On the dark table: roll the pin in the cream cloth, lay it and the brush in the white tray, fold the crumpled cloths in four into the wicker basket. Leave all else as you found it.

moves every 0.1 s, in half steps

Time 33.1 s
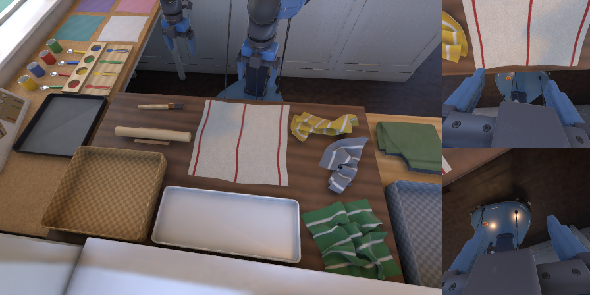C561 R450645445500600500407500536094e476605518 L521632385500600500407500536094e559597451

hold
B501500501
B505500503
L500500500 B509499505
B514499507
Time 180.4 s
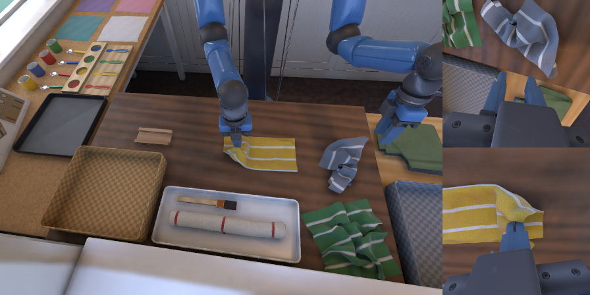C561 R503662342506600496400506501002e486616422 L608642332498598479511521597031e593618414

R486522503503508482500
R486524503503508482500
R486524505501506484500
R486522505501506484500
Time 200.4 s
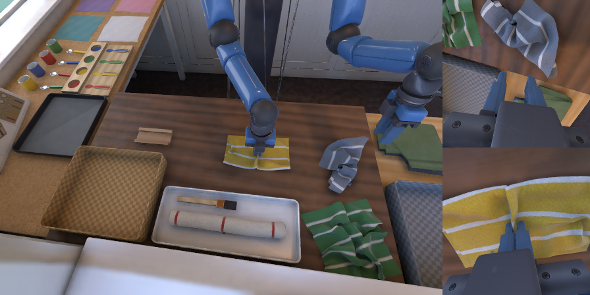C561 R522679342500600500401500510005e495611416 L608641332498598479511521597031e593618414

hold
R500496502
R500490502
R500484500
R500478500
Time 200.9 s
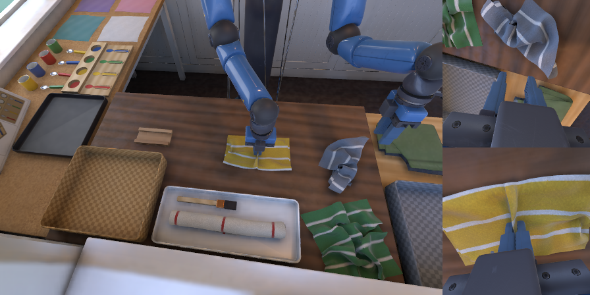C561 R522677342500600500401500510005e495612417 L608642332498598479511521597031e593618414

R500474500
R500474500
R500476500
R500476500
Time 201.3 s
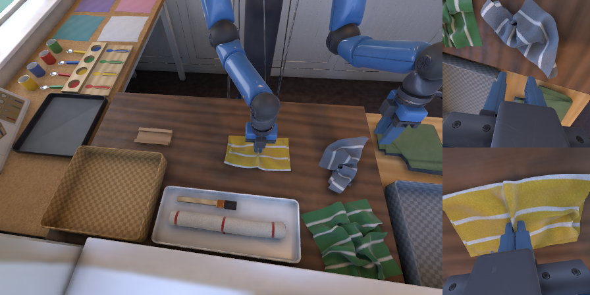C561 R522671342500600500401500510005e495612417 L608641332498598479511521597031e593618414

R500476500
R500476500
R500476500
R500476502
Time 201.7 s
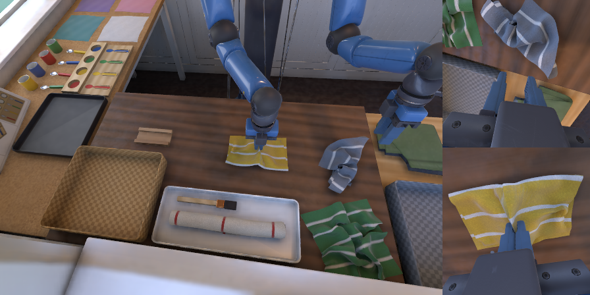C561 R522666342500600500401500510005e495612417 L608642332498598479511521597031e593618414

R500482502
R500488500
hold
R500496500
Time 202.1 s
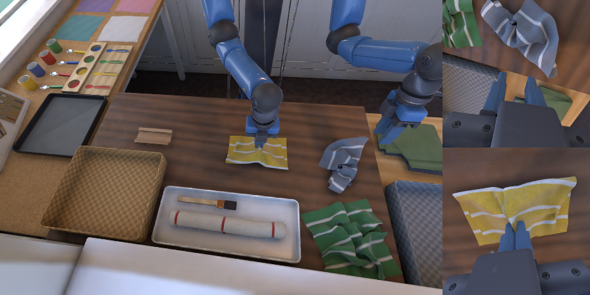C561 R522663342500600500401500510005e495612417 L608641332498598479511521597031e593618414

hold
hold
R500500500500500500497
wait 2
R498500500500500500504
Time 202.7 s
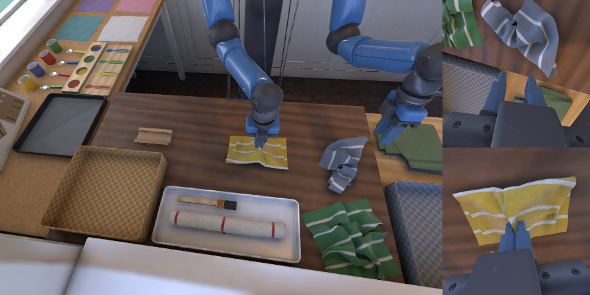C561 R522663342500600500401500510003e495611417 L608642332498598479511521597031e593618414

R498500502500500500504
R500500502500500500504
hold
hold
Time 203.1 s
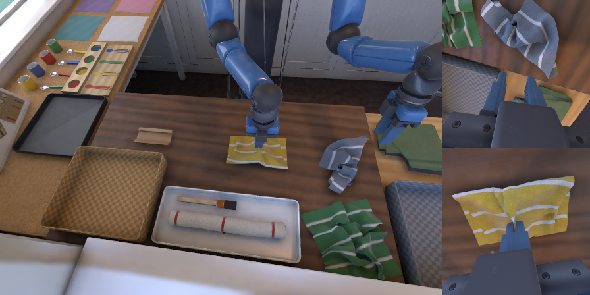C561 R522663342500600500401500510002e495612417 L608642332498598479511521597031e593618414

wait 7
R500504500
R500508500
R500514500
R500518500
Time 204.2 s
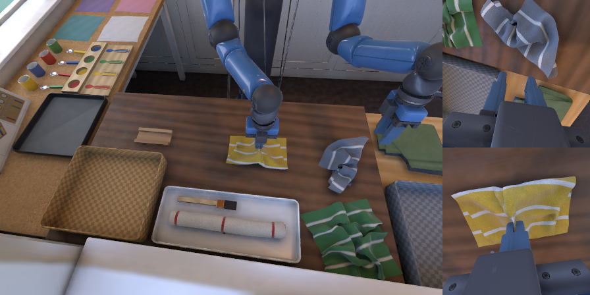C561 R522665342500600500401500510002e495612417 L608642332498598479511521597031e593618414

R500520500
R500520500
R500520500
R500520500
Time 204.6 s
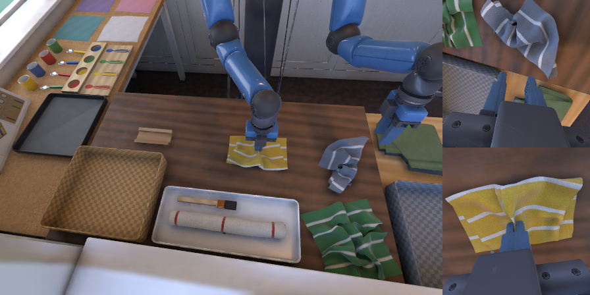C561 R522670342500600500401500510002e495612417 L608642332498598479511521597031e593618414

R500520500
R500520500
R500520500
R498518500
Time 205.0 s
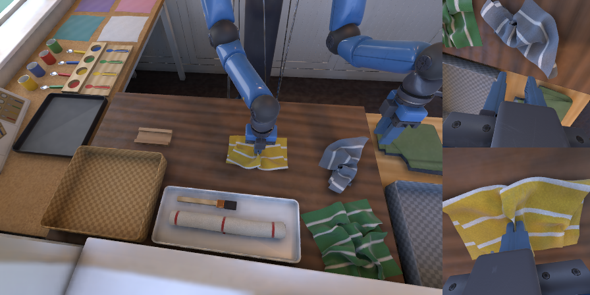C561 R522674342500600500401500510002e495611417 L608642332498598479511521597031e593618414

R498514500
R500512500
hold
hold
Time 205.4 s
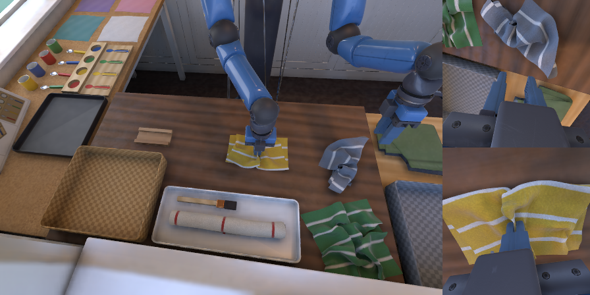C561 R522677341500600500401500510002e495611416 L608641332498598479511521597031e593618414

hold
R500498504500500500510
R500492504500498500518
R500484502
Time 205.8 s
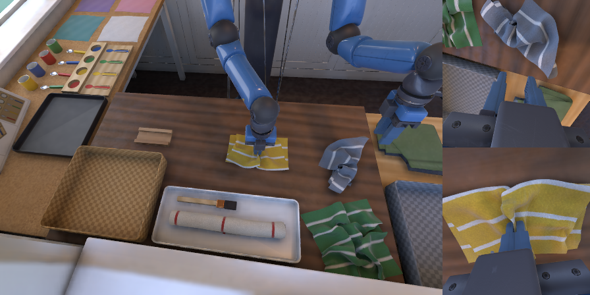C561 R522675342500600500400500509010e495612417 L608642332498598479511521597031e593618414

R500476502500500500525
R500474502500498500500
R500476500500494500507
R500476500500492500500
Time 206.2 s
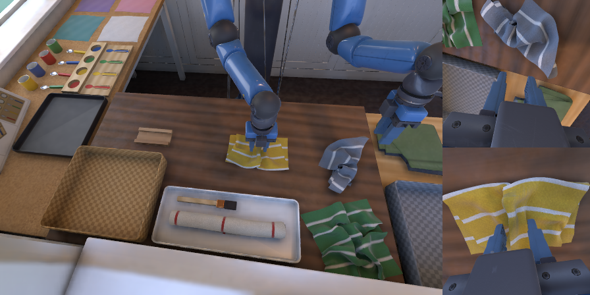C561 R522670342500600500400500506036e495612417 L608642332498598479511521597031e593618414

R500476500500494500504
R500482500500494500500
R500486500
R500492500
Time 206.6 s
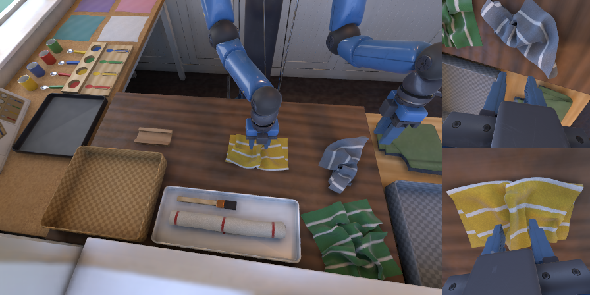C561 R522666342500600500400500503040e495612417 L608642332498598479511521597031e593618414

hold
hold
R498498500500492498503 L490504503502500500500
R494498500500484498505 L478508503502500502506
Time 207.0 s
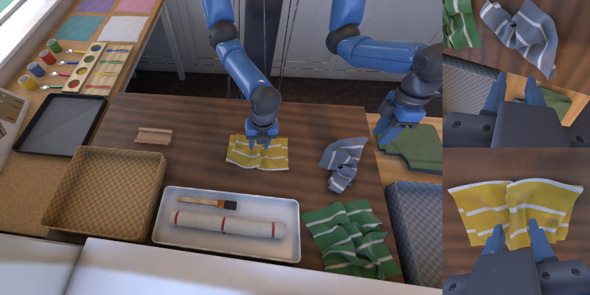C561 R522666342501600500400501499040e495612417 L607642332498598480511520597031e593618414

R490498503498478496500 L466512504504500504500
R488498503498472496508 L456516507506500504511
R488498503498468496500 L452518509506502504500
R488496501498468494503 L452518507504502504505
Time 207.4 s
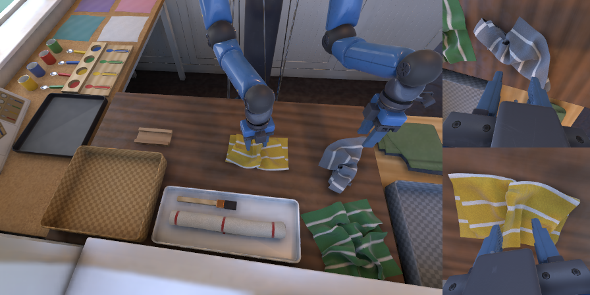C561 R519666342504600498403504477051e493613419 L597646333495599484511516598047e590619415

R488496501498468494500 L452516507504500504500
R488496501498468494503 L454516507506500504505
R488498503498468494500 L454518507506500504500
R488498503498468494503 L452518507504500504504
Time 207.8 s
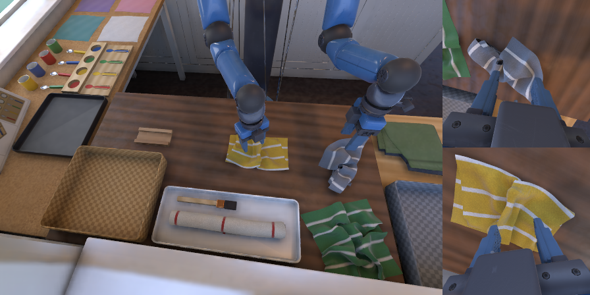C561 R517665343509600498412507454057e490614420 L587650335492599488511513599055e587620416

R488496501496468496500 L452516507504502504500
R488496501496468496503 L452516507506502504505
R488496503498468494500 L452518507506500506500
R488498503498470494500 L452518507504500506500
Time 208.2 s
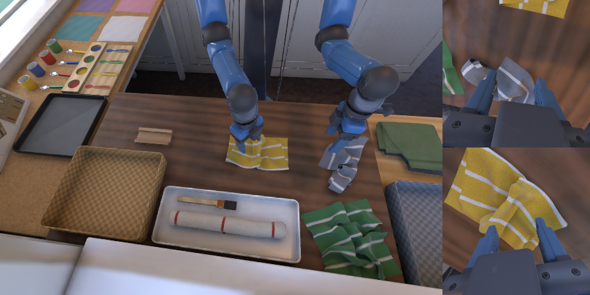C561 R514664343514599498426509434060e488615421 L576654336489599492511509599060e585620417

R486502503496470496500 L452520507504500504500
R486504503494468498500 L448520505504500504500
R486506501494468498500 L446520506504500506500
R486506501494468498500 L448522505504502506500
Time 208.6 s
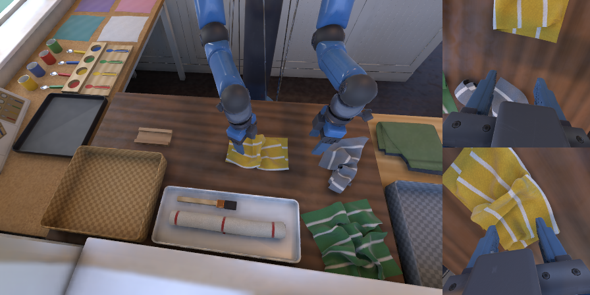C561 R511665343516599498444507417060e486616422 L565658338486599496511506599060e582620417

R486506501494468498500 L448522505504502504500
R486504501494470496500 L448520505504500504500
R486504503496470496500 L448520503504500506500
R486506503494468498500 L446522504504500506500
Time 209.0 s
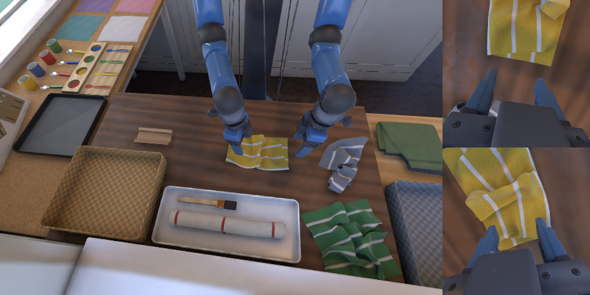C561 R508667343519598498466504406060e485616423 L553663339483599500512502599060e579619416

R486506503494468498500 L446522506504500506500
R486506503494470498500 L450520505504500504500
R490504503496476498500 L458516505502500504500
R492502501498482498500 L470510504502500504500
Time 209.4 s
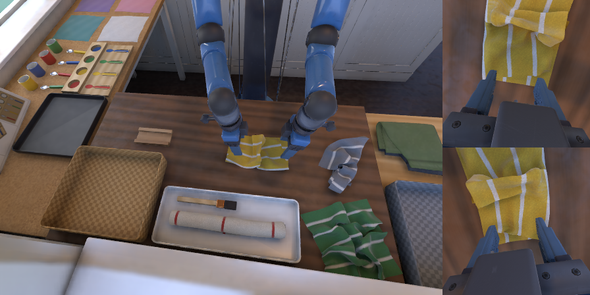C561 R505668344521598498486501401060e483617424 L543668340480598502511500599060e576619415

L486504501
R500500500498498500500 L496502500
hold
R500500502500500500500
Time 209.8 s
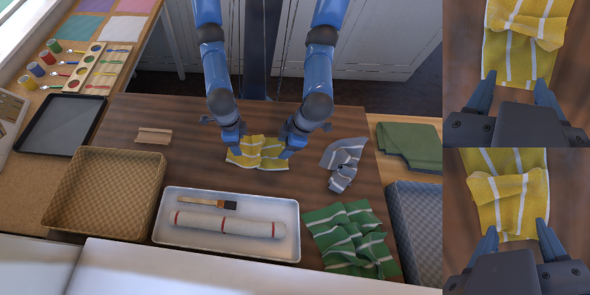C561 R505668344521598498489500401060e483617424 L542668340479598503511500599060e576618415

hold
hold
R502502500 L496502500
R504508500 L492506501
R508512499 L486512501
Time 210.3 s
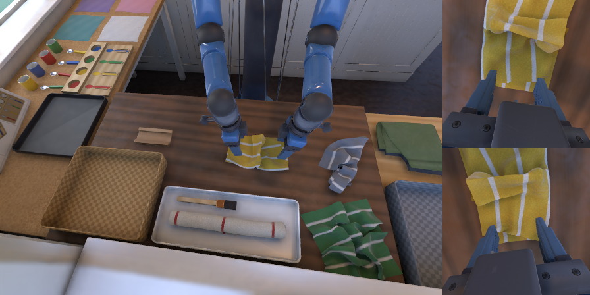C561 R505669344521598498489500401060e483617424 L541669340479598503511500599060e576618415

R510514499 L482516501
R510516497 L480516503
R508518499 L482516503
R506522500 L488520501498502500500
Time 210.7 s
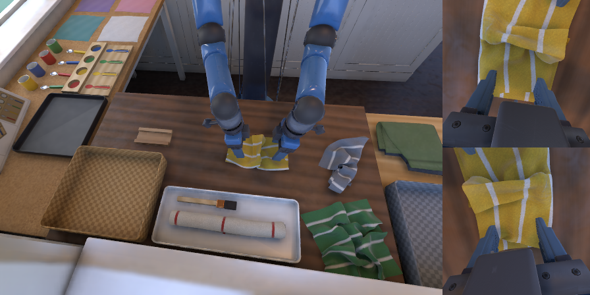C561 R507673343521598498488500401060e484617424 L537673340479598503511500599060e574618415

R502524502 L496524500
R500520500 L500520500500500500500
R500514500 L502514500
R500506500
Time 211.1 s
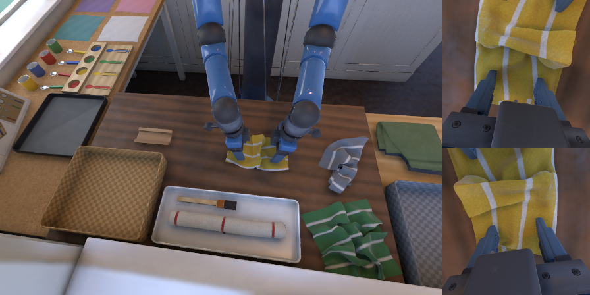C561 R508677343521598498488500401060e484617424 L537677340480598502512500599060e574618414

hold
hold
L500500502
hold
hold
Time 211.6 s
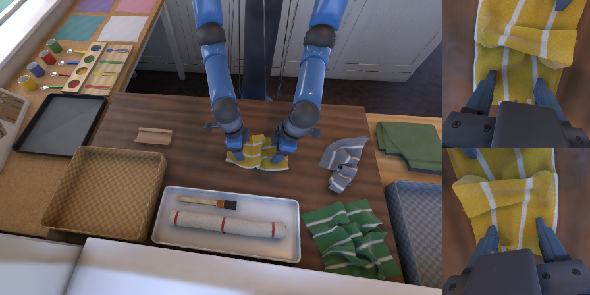C561 R508677344521598498488500401060e484617424 L537677340480598502512500599060e574618415

R500500500
L498502500
R500502500
L500502500
L500502500
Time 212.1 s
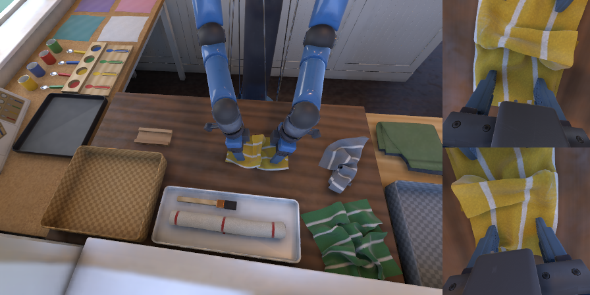C561 R508678344521598498488500401060e484617424 L537678340480598502512500599060e574618415

R502500500 L500502500
L500502500500500500497
L500502500500500500509
hold
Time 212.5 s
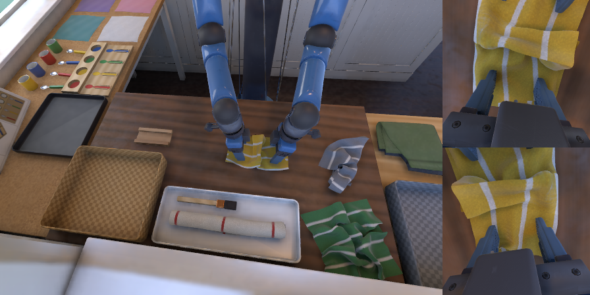C561 R508678344521598498488500401060e484617424 L537678340480598503512500599058e574618414

hold
hold
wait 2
R498500500
R496502500 L504502500
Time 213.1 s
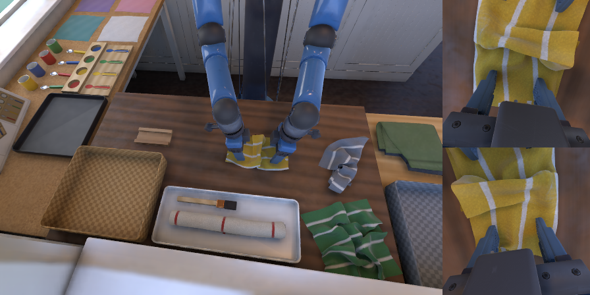C561 R508678343521598498488500401060e484617424 L537678340480598502512500599059e574618414

R492502501 L508502499
R490502501 L510504499
R488502503 L512504499
R488504503 L514504501
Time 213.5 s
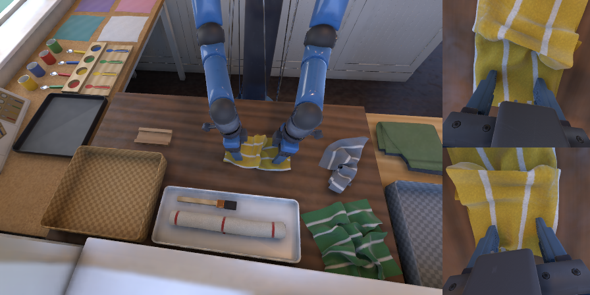C561 R506678344521598498488500401060e483617424 L539678340479598502512500599059e575618414

R488504501 L514504501
R486504501 L514504499
R486504501 L514506499
R486506501 L514506499
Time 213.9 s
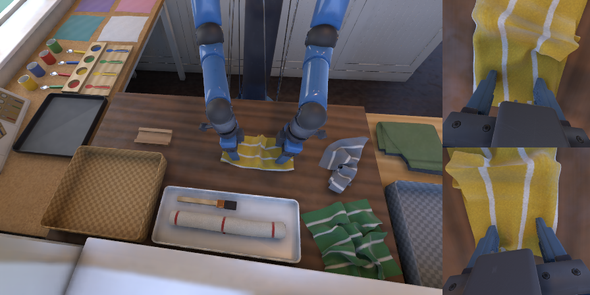C561 R503678344521598498488500401060e482617425 L541678340479598502512500599059e576618415

R486506501 L514506499
R486506503 L514508499
R488506503 L514508499
R488506501 L514508499
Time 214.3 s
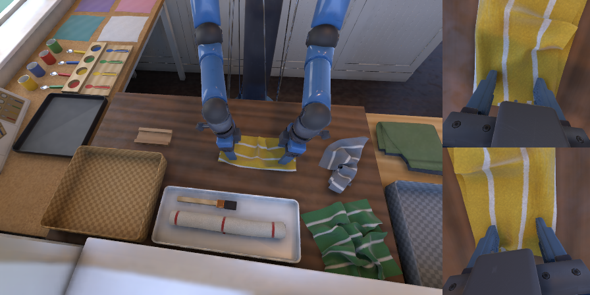C561 R500678344521598498489500401060e481617425 L544678339479598502512500599059e576618415

R486506501 L516508499
R484506501 L516506499
R486506501 L516508499
R486506501 L516508499
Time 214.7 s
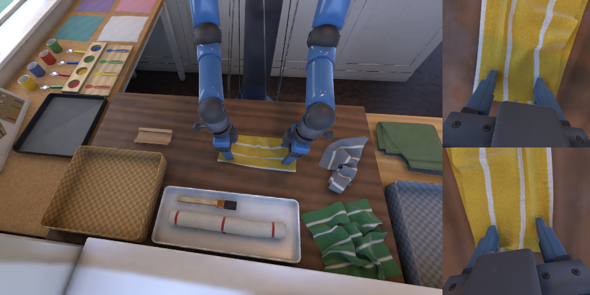C561 R498678345521598498488500401060e481618425 L547678339479598502512500599059e577619415

R486506503 L514508501
R488506503 L512508501
hold
R496508500 L506508500
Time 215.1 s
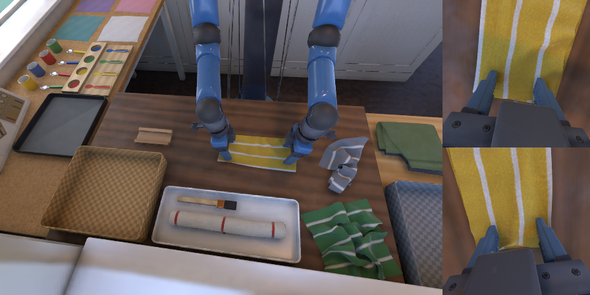C561 R496678345521598498489500401060e480618426 L548678339479598502512500599059e578619415

hold
hold
hold
R496492500500500502500 L504494502
R496478500500502502500 L506478502500500498497
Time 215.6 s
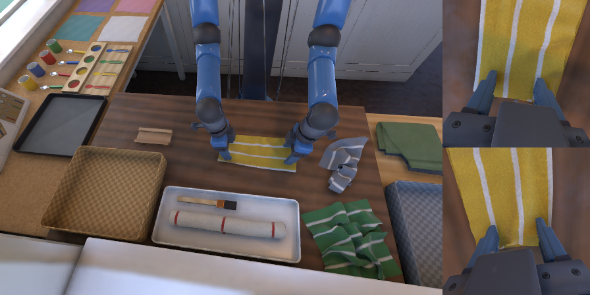C561 R496677345521598498489500401060e480618426 L549677339479598502512500599059e578619415

R502468500500508502500 L510458499500500498496
R506466500502516504504 L518448499498500498500
R510474499504526506500 L534452500496500496500
R512482499506530506507 L552460499496498494493
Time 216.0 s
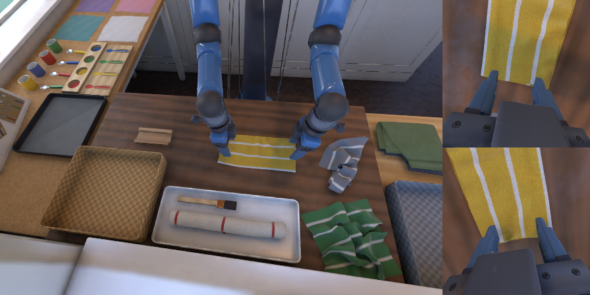C561 R497671345518598497476501403060e481618426 L553668338481598501512502599055e579619416

R512488501506532506500 L558466494496498494500
R514490499506534506509 L558468494494500494495
R514490499506532506500 L558466496494500494500
R512490499504532506500 L558466496493500492496
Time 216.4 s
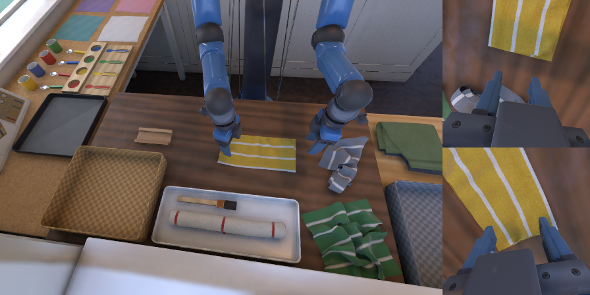C561 R499669345513599498453505412069e483617425 L566660337485599496511506599043e582620417

R514490501504532506500 L560468494493500492500
R516494501504532506500 L560468494494500494500
R520498499502534504500 L560470492494500494500
R522500499502534502500 L562474492494498494497
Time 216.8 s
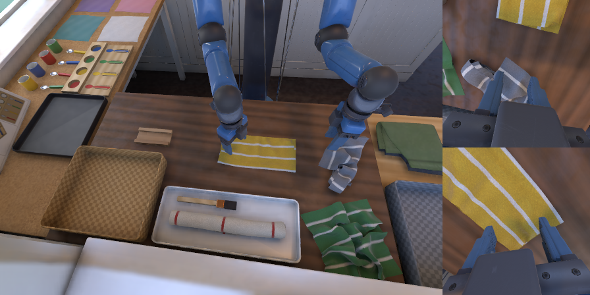C561 R503667345508600498432504427069e485617424 L579653336490599491512510599039e585620417

R520500499502534502500 L564476492494498494500
R520502499502534504500 L563476490494500494500
R522502499502532504500 L561476490492500495500
R522502499502532502500 L562476492492500495496
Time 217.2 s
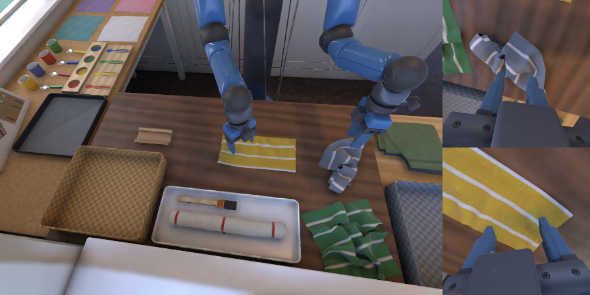C561 R508668344506600498416504447069e487616423 L593648334494599485511515598036e589619416

R522502499502534502500 L562476492494500494500
R520500499502534504500 L562476492494498494500
R522500499502532504500 L550480493494498496500
R522502501502532502500 L534486496496500496500
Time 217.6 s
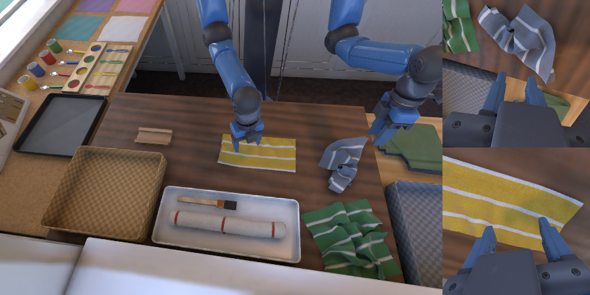C561 R512668344503600499405502470069e490615421 L606643332497598480511520597032e592619415

R520502501500534502500 L518492497
R520502501500534504500
R522502499502534504500
R524504498502532502500
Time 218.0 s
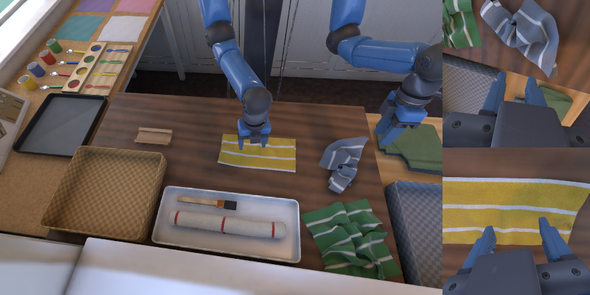C561 R517669344500600499400500496069e492614420 L608642332498598480512520597032e593618414

R526524498502528502500
R526544496500522500500
R518544499
R506534500500504500500
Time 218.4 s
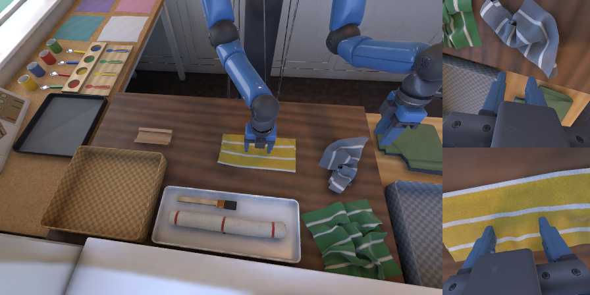C561 R522676343499600500401499511069e495612418 L608642332498598480512520597032e593618414

R500518500
hold
L500500502
hold
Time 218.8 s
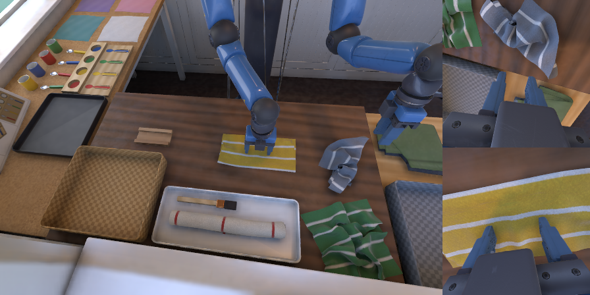C561 R522679343499600500401499512069e495612418 L608642332498598480512520597032e593618414

hold
hold
R500502500
R500504500
R500504502
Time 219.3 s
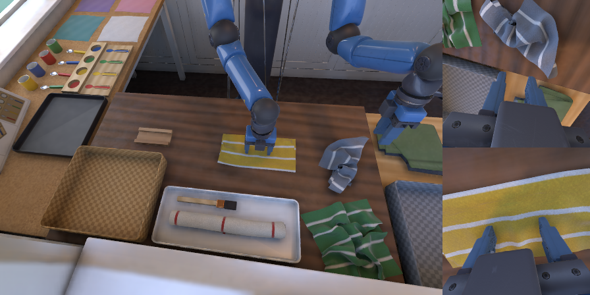C561 R522679343499600500401499512069e495612418 L608642332498598480512520597032e593618414

R498506502
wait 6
R500504502500500500495
hold
R498506502
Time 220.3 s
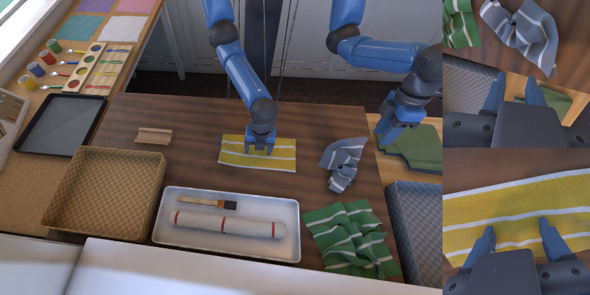C561 R522679343500600500401500512069e495612418 L608642332498598480512520597032e593618414

hold
hold
hold
R498506502500500502495
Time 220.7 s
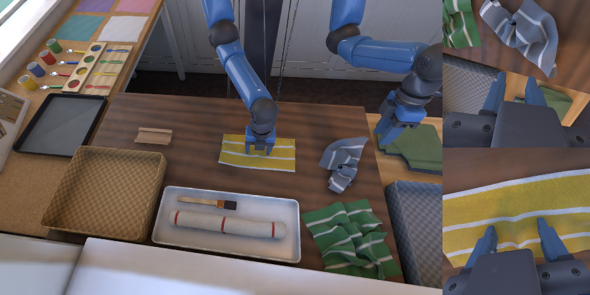C561 R522679343500600500401500512060e495612418 L608642332498598480512520597032e593618414

hold
R500506502502500500497
hold
R498506502500500502497
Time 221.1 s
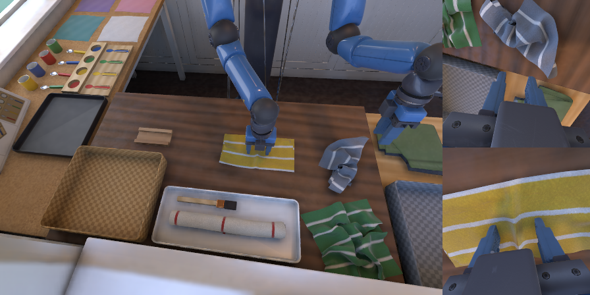C561 R522679343500600500401500512054e495612418 L608642332498598480512521597032e593618414

hold
hold
hold
R498506502502500500495
hold
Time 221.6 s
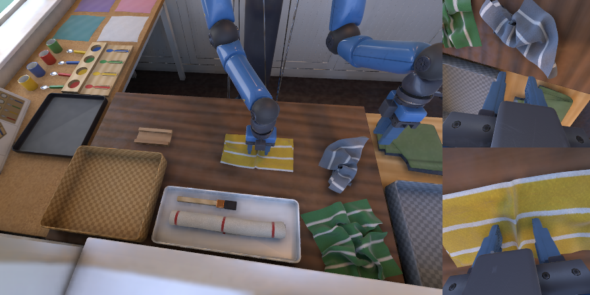C561 R522679343500600500401500512049e495612418 L608642332498598480512520597032e593618414

hold
hold
R498504502500500502495
hold
